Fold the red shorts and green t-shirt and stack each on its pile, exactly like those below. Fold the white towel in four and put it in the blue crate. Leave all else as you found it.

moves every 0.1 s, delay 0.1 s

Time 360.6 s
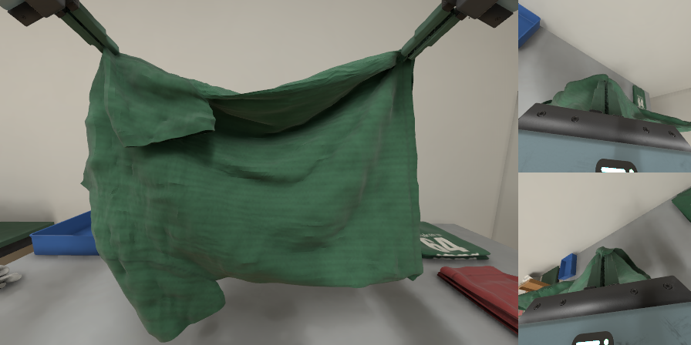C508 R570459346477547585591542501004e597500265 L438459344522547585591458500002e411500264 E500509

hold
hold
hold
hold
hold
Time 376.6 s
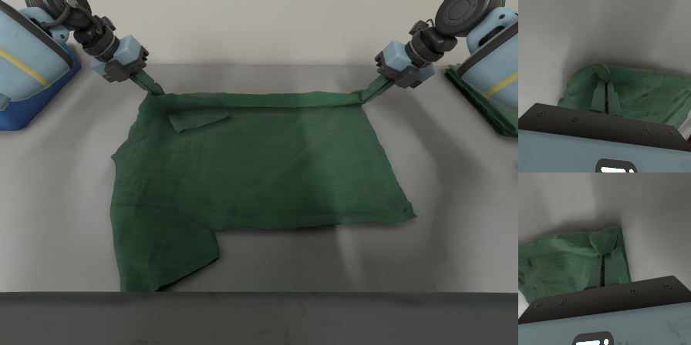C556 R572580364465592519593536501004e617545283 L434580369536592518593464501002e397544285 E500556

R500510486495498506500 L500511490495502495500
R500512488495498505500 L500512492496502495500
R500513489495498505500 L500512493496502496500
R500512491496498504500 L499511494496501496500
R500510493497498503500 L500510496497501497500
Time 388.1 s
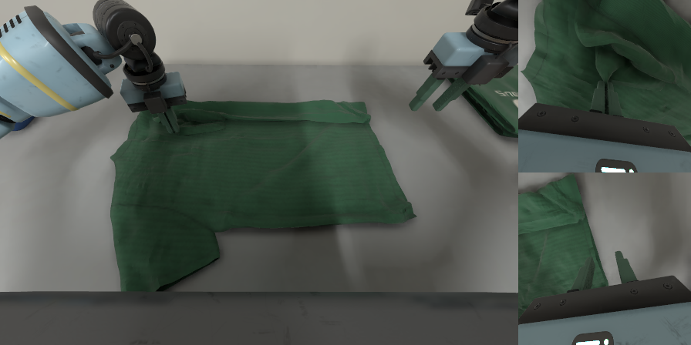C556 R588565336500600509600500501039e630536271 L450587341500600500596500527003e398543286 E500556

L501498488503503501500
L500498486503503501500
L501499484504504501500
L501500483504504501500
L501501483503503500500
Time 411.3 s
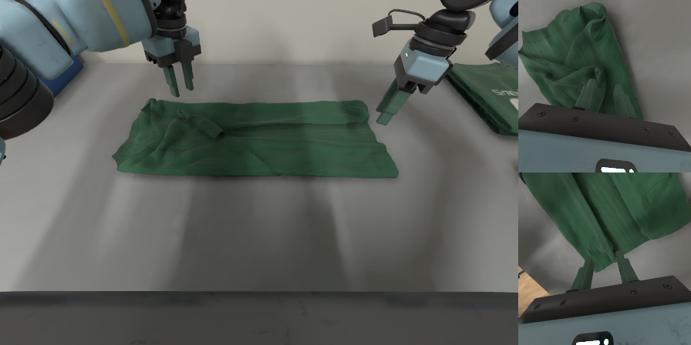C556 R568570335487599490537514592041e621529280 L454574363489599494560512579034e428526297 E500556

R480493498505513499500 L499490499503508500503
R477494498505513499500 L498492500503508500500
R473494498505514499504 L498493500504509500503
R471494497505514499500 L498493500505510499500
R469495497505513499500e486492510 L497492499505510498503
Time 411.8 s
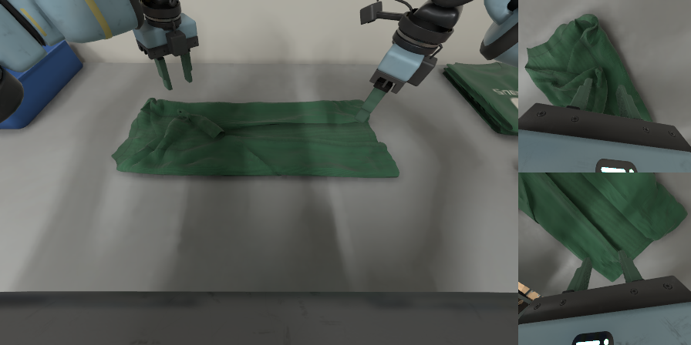C556 R556566333488599503560505580049e619526281 L453569363488599502571507570044e422523295 E500556

R466496497505513499500e483491511 L497493498505510498500
R465496497504514499504e479492513 L496494499505509498500
R463496497504513499500e475491514 L495494499505509498500
R462497497504513499500e473492514 L495494498505510498505
R462498497505512499500e472492513 L495495497505509498500
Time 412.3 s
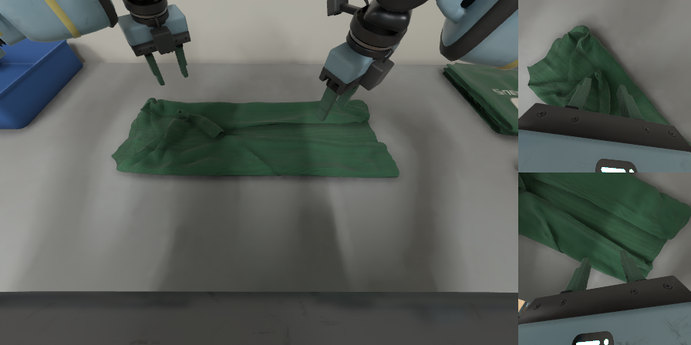C556 R537564331493599514578497563053e608522287 L451565362493599513583498555047e412522292 E500556

R462498496505512499503e470491512 L494496497505508498500
R462498496504511499500e468491511 L494497497505508499500
R463499497503510499500 L495498497504508499504
R465499498503510499500 L496497498504507498500
R467499497504509500500 L495498498503506499500
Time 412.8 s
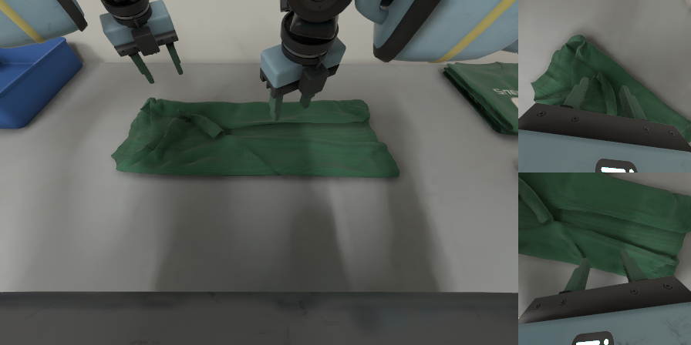C556 R514562329500597524590490542056e586516295 L448563360499597524592491539056e401523287 E500556

R470499497503507500500 L495499498503506499500
R475500498502506500503 L497499498503505499500
R485500499502504500500 L497500499
L499500500500501500500
R501500500500500500500
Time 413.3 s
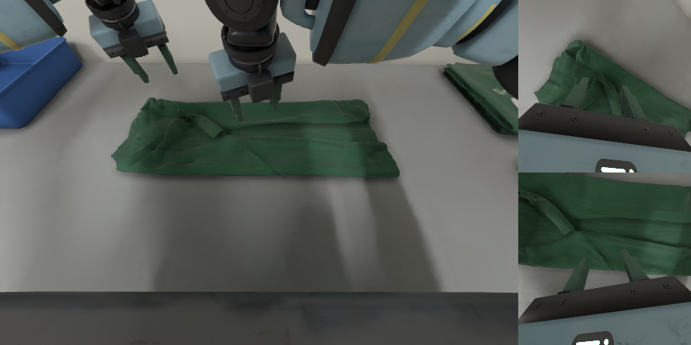C556 R501562328503596528594488530059e576515297 L446562360503596529594488531056e398523285 E500556

hold
L500500500
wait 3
B500502499
B499505498
B498509496
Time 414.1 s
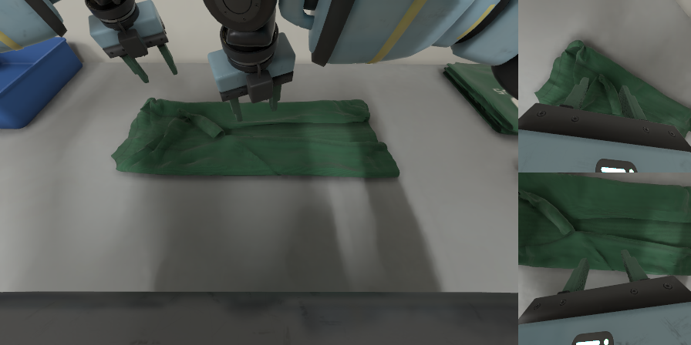C556 R501562328503596528594488530059e575515297 L446562360503596528594488531056e397523285 E500556

B498513494
B498516492
B497519491
B497522490
B496525488
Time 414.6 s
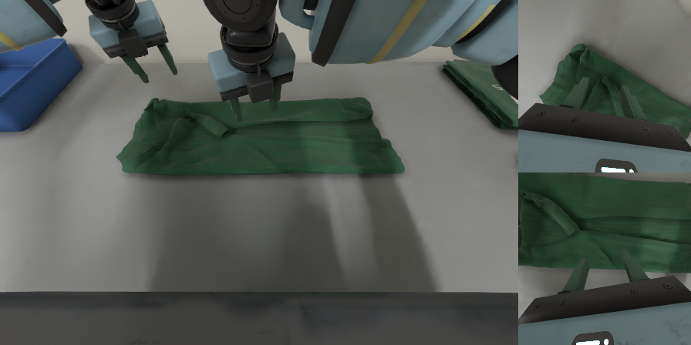C556 R501562328503596528594488530059e575515296 L446562360503596528594488531056e397523285 E500556

B496528487
B496530486
B496532485
B495534484
B495536483
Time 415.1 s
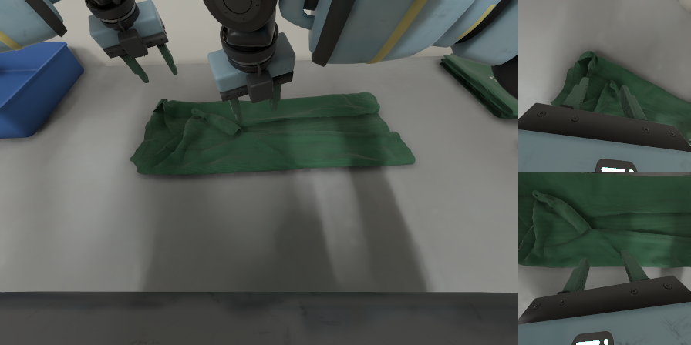C556 R501562328503596528594488530059e575515297 L446562360503596528594488531056e397523285 E500556

B495537483
B495537483
B495537482
B494538482
B494538482
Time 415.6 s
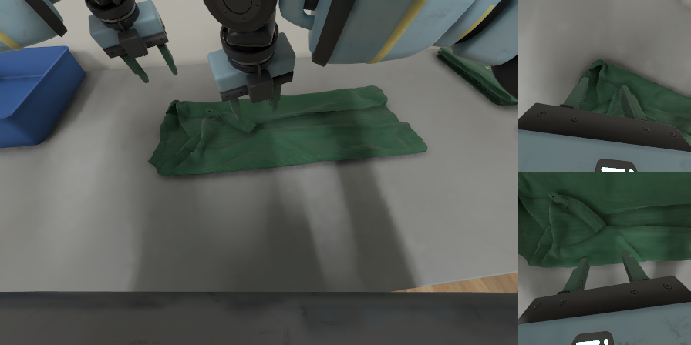C556 R502562328503596528594488530059e576515297 L446562360503596528594488531056e397523285 E500556

B495537483
B495536483
B495535484
B496533484
B496531485
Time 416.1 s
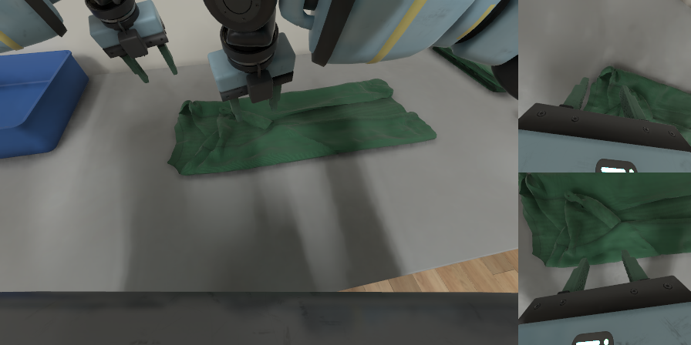C556 R501562328503596528594488530059e576515296 L446562360503596528594488531056e397523285 E500556

B496529486
B496527488
B496524489
B497520490
B498517492
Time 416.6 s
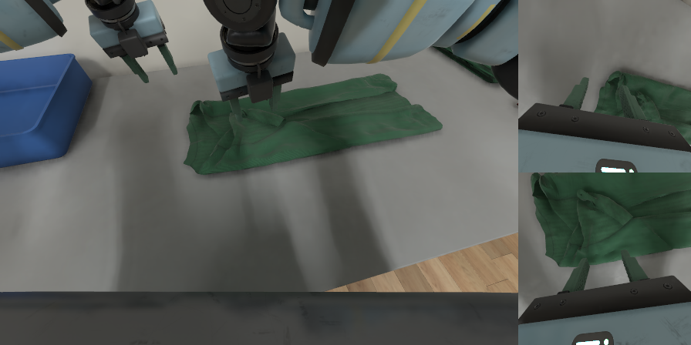C556 R502562328503596528594488530059e575515296 L446562360503596528594488531056e397523285 E500556

B498514493
B498511495
B499507497
B499504498
hold
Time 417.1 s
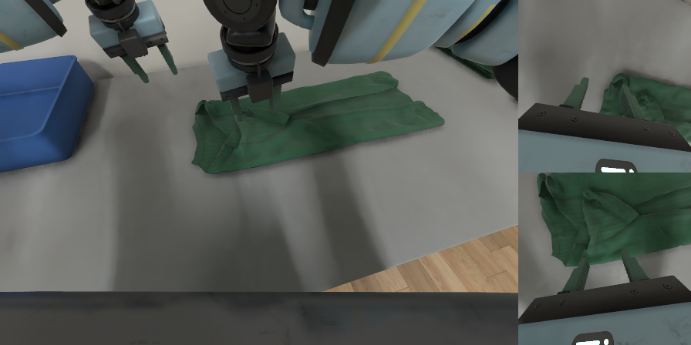C556 R502562328503596528594488530059e576515297 L446562360503596528594488531056e398523285 E500556

hold
hold
hold
R493501497500499500500 L506502502500501500503
R486502494500498500500 L512505504500502500500
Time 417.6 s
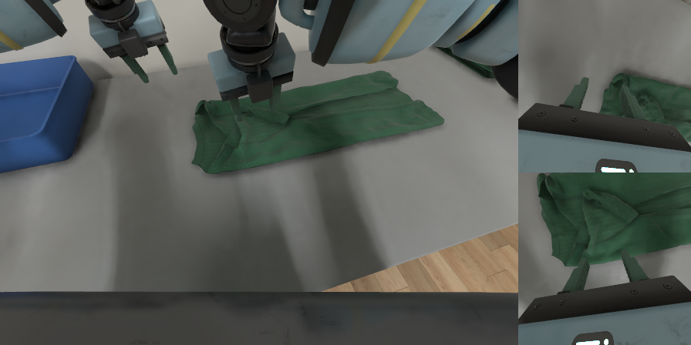C556 R501562328503596528594488531059e576515297 L447562360503596528594488531056e397523285 E500556

R482505493500498500500 L515507505500502500500
R480507493500498501497 L516509505500503501500
R478509491500497501500 L518511505500503501500
R478510491500497500500 L518513506500503500500
R479513492500497500500 L517514505500504500500
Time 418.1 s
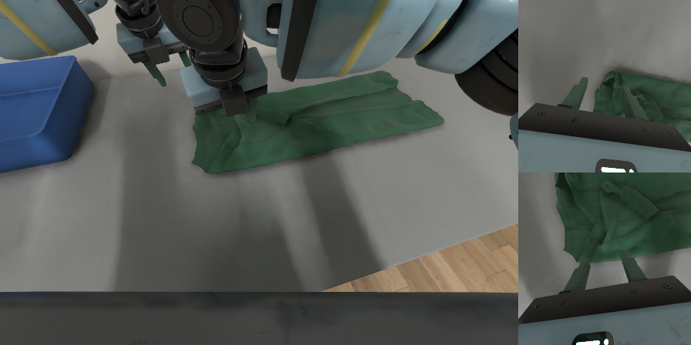C556 R490566323501596528593489535056e568517297 L456567363504596528596489526059e403525289 E500556

R479515492500496501500 L515516505500504500504
R480517493500496501500e486505500 L513517504500504500500
R482519494500497500500e485506500 L511519503500504501500
R484519495500497500500 L507519502500504501500
R485521495 L504520501500503500500
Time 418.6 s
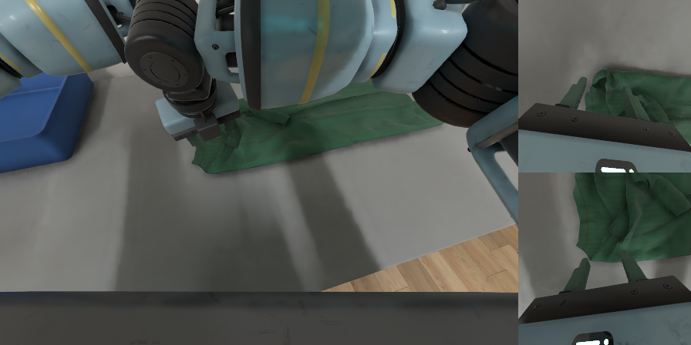C556 R480575319499596528591489541056e558521298 L463577365505596527598490519063e409529292 E500556

R487524496499499501500 L501521501
R490525497 L500521500
R494525498 L500521500
R497523499 L500520500
R500520500 L500518500
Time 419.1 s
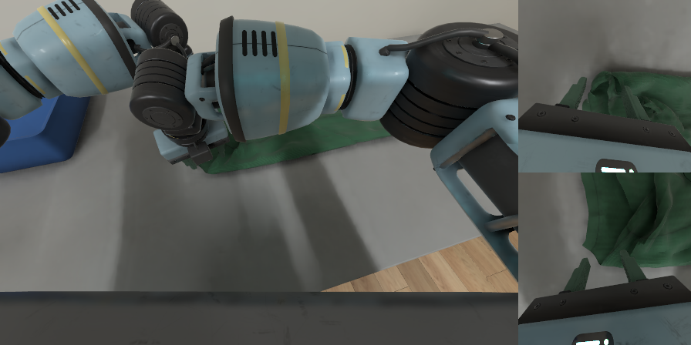C556 R474588317498596527590490542056e553529298 L463588365506596527598490517063e410535292 E500556

R500516500e499504500 L500515500
R500508500e499500500 L500509500
R500502500501500500493 L500503500500500500495
R501501501 L501500500
R503500502500500500494 L503500501500500500494
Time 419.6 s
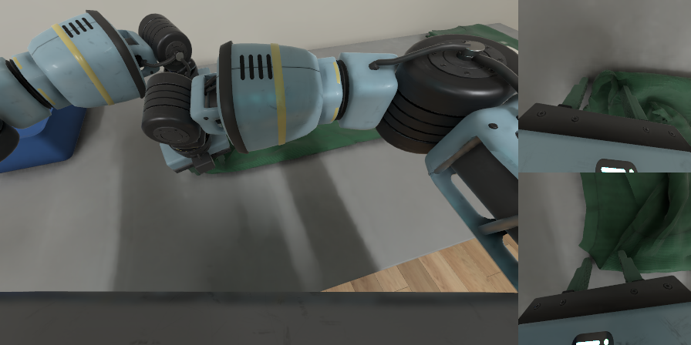C556 R474593317498596528590490542049e552531298 L463593365506596527598490517058e410538292 E500556

R504501502 L504500501
R503500501500500500494 L503500501500500500495
R503500501 L502500500
R503500502500500499495 L503500500500500500494
R503501502 L503501501
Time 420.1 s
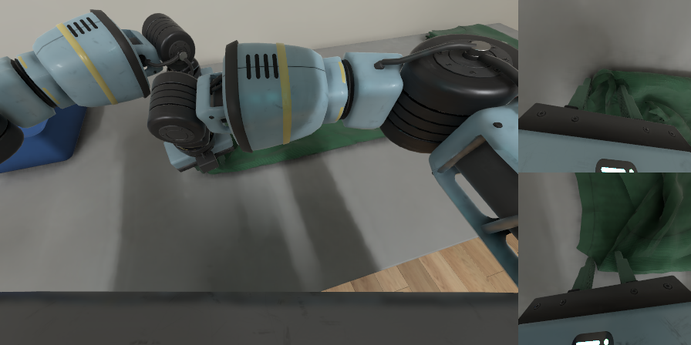C556 R476594318498596528590489542032e554531298 L465593365506596527598490517042e411538293 E500556

R502501501500500500494 L503501501500500500494
R503501501 L503500500
R503501501500500500494 L503500500500500500495
R503501501 L503500501
R503501501500500500495 L503501501500500500494
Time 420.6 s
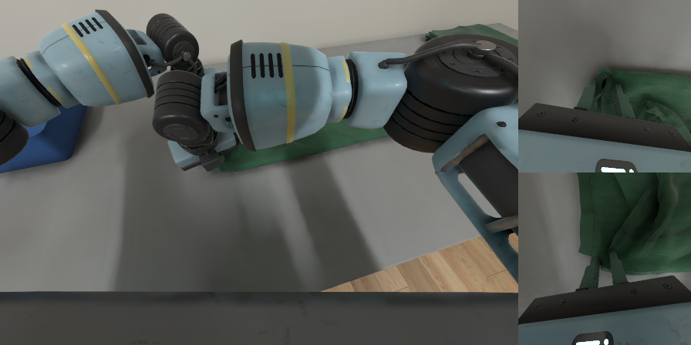C556 R477594319498596528590489542020e555531298 L467594366506596527598490517031e412538293 E500556

R503501502 L503501501
R503501502500500500492 L503501501500500500494
R504501502500500500492 L503501501
R505502503 L503501500500500500494
L503501500
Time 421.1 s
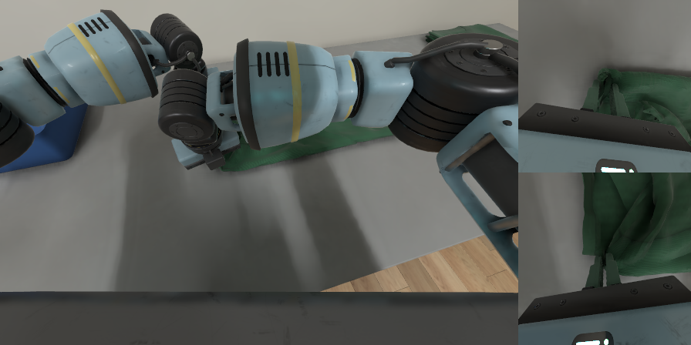C556 R479593319498596528590489542007e557531299 L468594366506596527598490517014e414538294 E500556

L504501501500500500493
L504501501500500500493
L505501501
hold
hold
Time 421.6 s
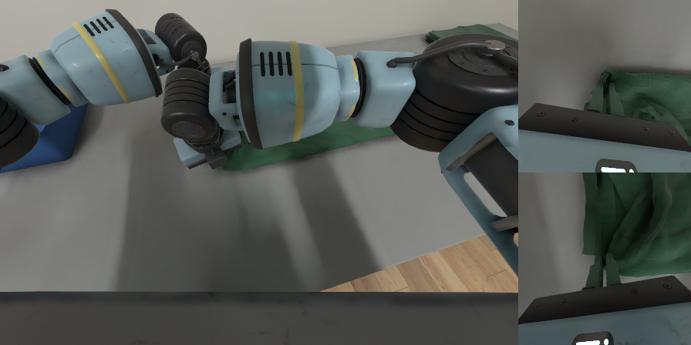C556 R479594320498596528590489542007e557531299 L470594366506596527598489517007e416538295 E500556

hold
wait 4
R502493501 L501493501
R503484501501501499500 L502484501501499499500
R503476501502502499500 L503477501502498498500
R503473500502503499500 L503473501501497498500
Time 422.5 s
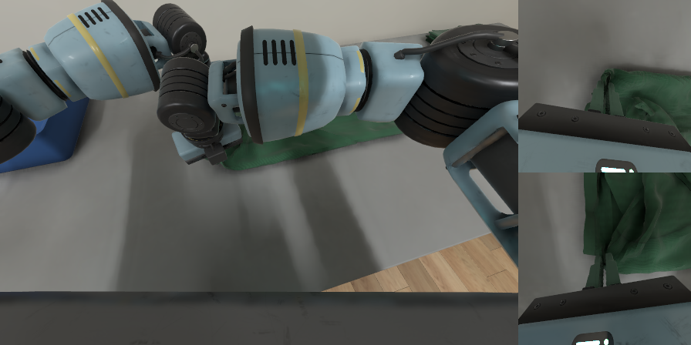C556 R480589320499596529590488541007e558530299 L471589367506596528598488517005e415537294 E500556

R504471501501503501500 L505471501501497501500
R506471502500503504500e512483499 L506471502501497504500
R508470502500503506500 L507470503501497506500
R509470502500503506495 L509470503500497507500
R511471503500503507500 L511471503500496507500
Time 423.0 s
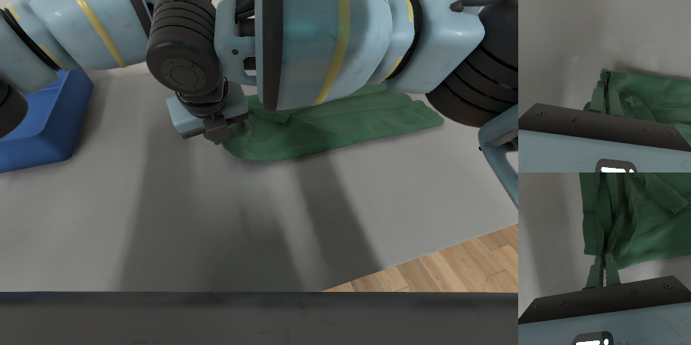C556 R483573321495595531593493536006e563521298 L474573368499595530597493523005e420528295 E500556

R513473504500503507500 L512473503501496507500
R513476503499503506500 L512475504501497506500
R513478504499502505500 L512478504501498506500
R512481504500502505500 L511482504500498505500
R511486503500502504500 L510486503500498504500
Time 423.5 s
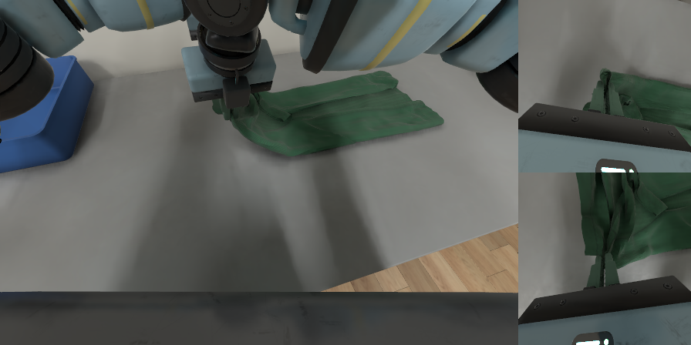C556 R490559323486594530595504531005e574517297 L481559370486594531596505528005e435519297 E500556

R506492501 L506492501
L502497501
R499500500
hold
hold
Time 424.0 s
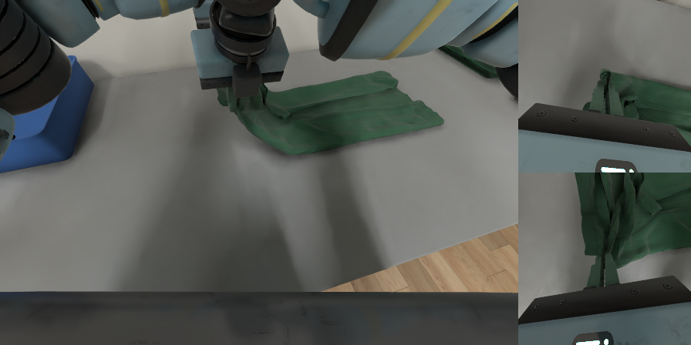C556 R493556324484594531595507530005e578516297 L483556371484594530595507530005e442517296 E500556

hold
B501498500
B502495500
B502491500
B503487500
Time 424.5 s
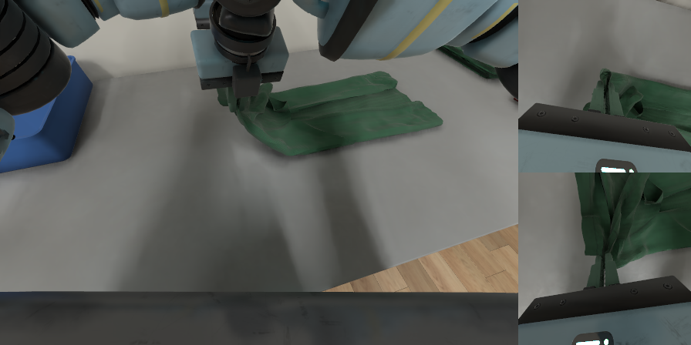C556 R493556324484594531595507530005e577516296 L483556371484594530595507530005e442517296 E500556

B504484500
B505482500
B506480500
B507477501
B508474501
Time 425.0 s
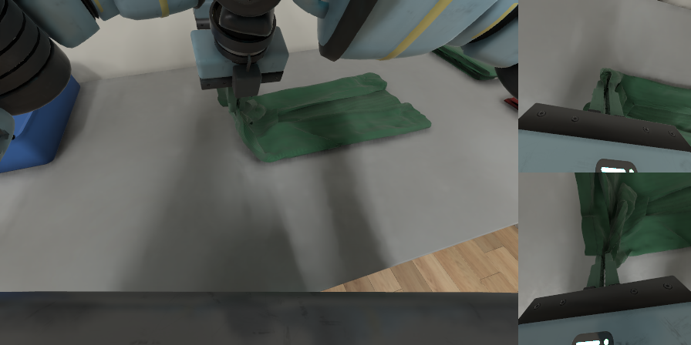C556 R493556324484594531595507530005e578517297 L483556371484594530595507530005e442517297 E500556

B509471500
B509469500
B509468500
B510466500
B510464501
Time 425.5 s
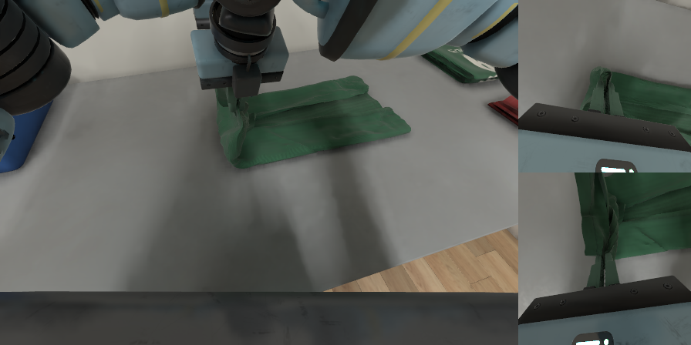C556 R493556324484594531595507530005e578517297 L483556371484594530595507530005e442517297 E500556

B510463501
B511463500
B511462500
B511462501
B511462501
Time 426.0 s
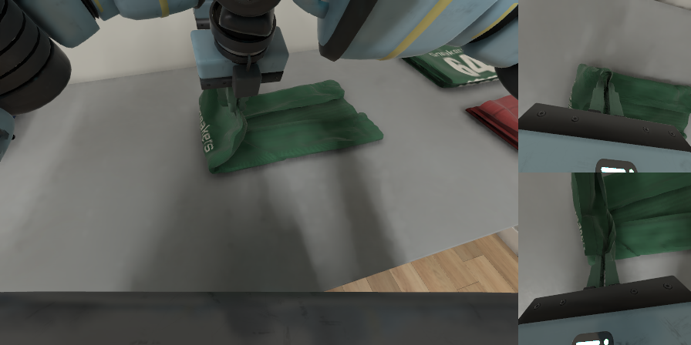C556 R493556324484594530595507530005e577516297 L483556371484594530595507530005e442517296 E500556

B511462500
B511463500
B511464500
B510464500
B510466501
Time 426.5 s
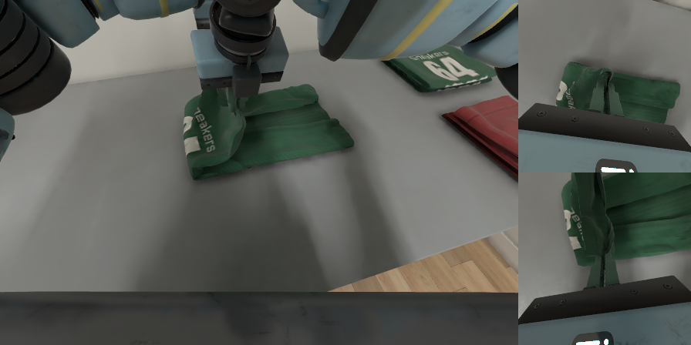C556 R493556324484594530595507530005e575516296 L483556371483594530595507530005e440517296 E500556

B509468501
B509470500
B508472500
B507474500
B507476500
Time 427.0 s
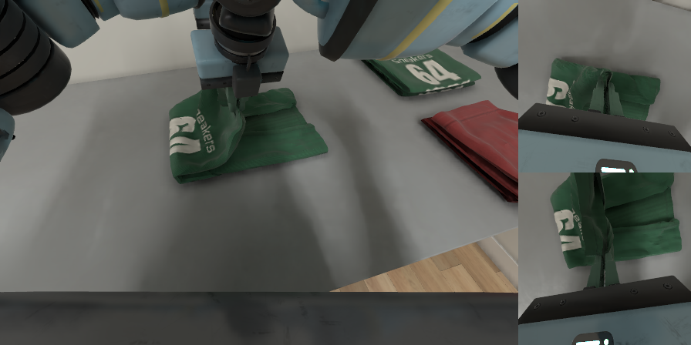C556 R493556324484594530595507530005e577517297 L483556371483594530595507530005e442517296 E500556

B506479500
B505482501
B504485501
B504489500
B503492500
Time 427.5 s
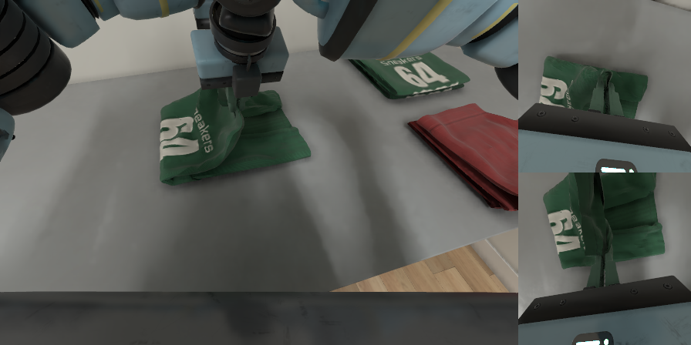C556 R493556324484594531595507530005e577517296 L483556371483594530595507530005e441517296 E500556

B501495500
hold
hold
hold
hold
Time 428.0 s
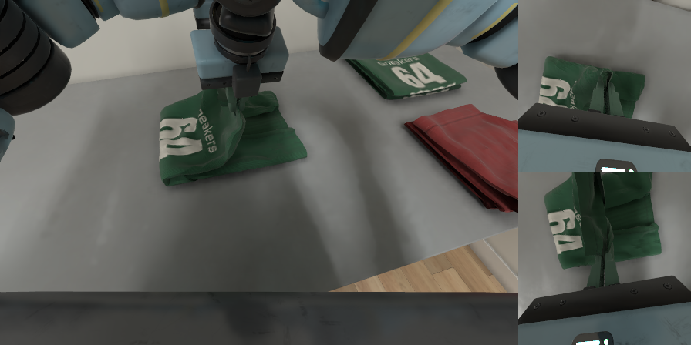C556 R493556324484594531595507530005e578517297 L483556371483594530595507530005e442517297 E500556

hold
hold
hold
R499500500 L499500500
R498500499 L498500499 B501499500
R496500498 L496500498 B501497499
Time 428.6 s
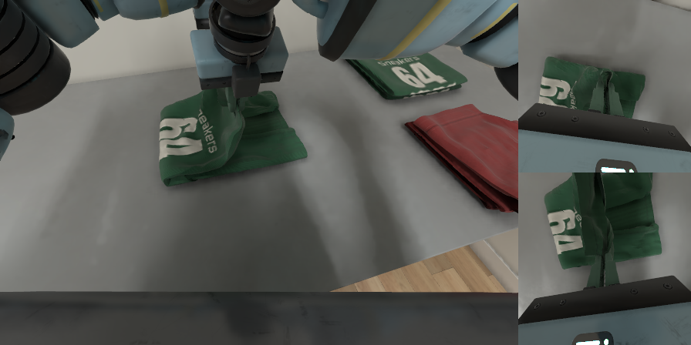C556 R492556323484594531595507530005e577517297 L483556370484594530595507530005e442517297 E500556

R495500498 L494500498 B502495499
R493500498 L493500497 B503493499
R491500497 L491500497 B503492498
R490500496500499500500 L489500497500499500500 B504491498
R488499495 L487499495 B505490498
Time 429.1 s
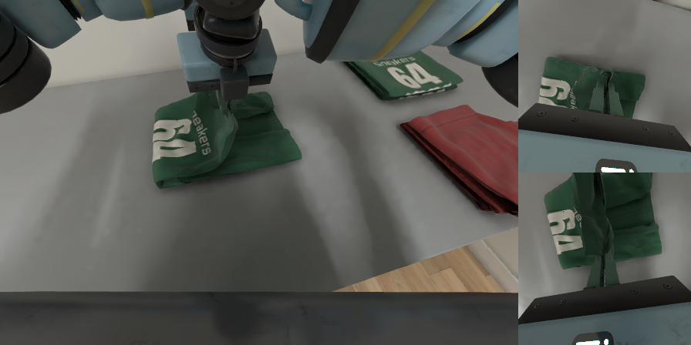C556 R488556322484594530595506531005e573516297 L478556369483594530595507530005e435517296 E500556

R487500495 L486500495 B505489498
R486500495 L485500495 B505487497
R485500494 L484500494500499500500 B505486497
R484500494500499500500 L484499493 B506486497
R483500493 L483500493 B506486497
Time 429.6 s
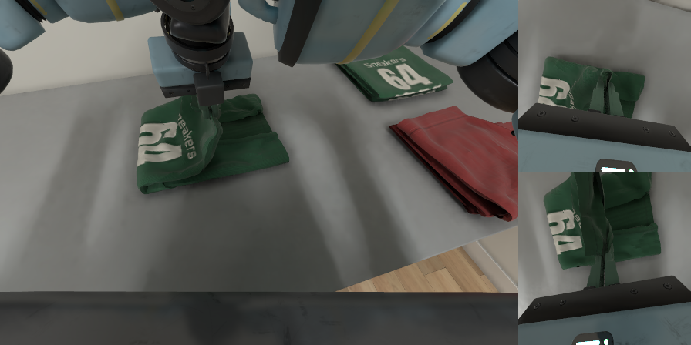C556 R480556319484594530595506531005e565516297 L469556365483594530595507531005e425517295 E500556

R482500493 L481500494 B506486497
R483500493 L482500493500499500500 B506485498
R484500493500499501500e485496498 L483500493 B506485497
R484500494 L483500493 B506486497
R484500494 L483500493 B506486497
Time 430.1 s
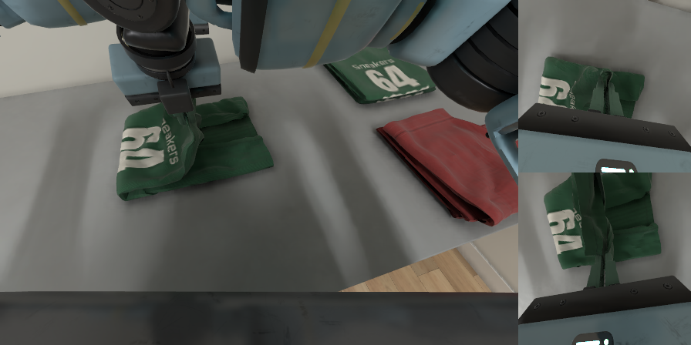C556 R470556315483594530594507532005e556515296 L459556361483594530594507532005e414517292 E500556

R484500494500499500500 L483500494499499500500 B506487498
R486499494 L485500494 B506488498
R487500494 L487500494 B505488497
R488500495 L487500495 B504489497
R490500495 L489499496 B504491498
